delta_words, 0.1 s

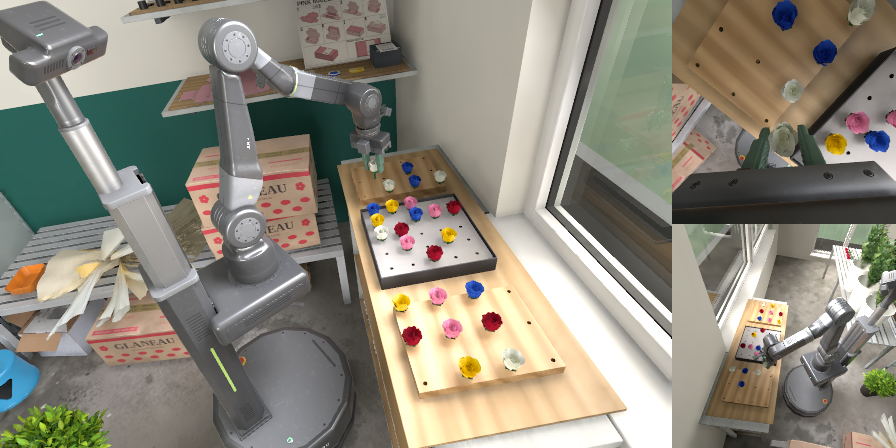R 43 599 1020, 7 99 10, 79 1 -61, 35. Base. Camera 751, -8 62 78, 99 12 0

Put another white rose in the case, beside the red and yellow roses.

R right 15 up 1 near 50 tipaway 0 close 2 B500500500
